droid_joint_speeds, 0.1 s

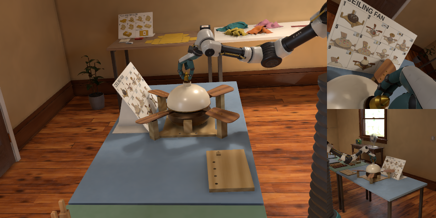R joints 25 48 81 15 -83 48, 472 -633 1013, 0 -4 -100, 52 -85 4, 18, tips 15 31 124, 24 64 125, 7 63 124, -10 43 56, -22 42 51. Torso joints 400. Base. Camera 1140 863 1524, -31 -87 -38, -93 37 -9

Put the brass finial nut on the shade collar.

[0.00, 0.00, 0.00, 0.00, 0.00, 0.00, 0.81, 0.000, -0.041, 0.000, 0.000, 0.031, 0.000, 0.000, 0.030, 0.000, 0.000, 0.000, 0.000, 0.000, 0.000, 0.000, 0.000, 0.000, 0.000, 0.00]
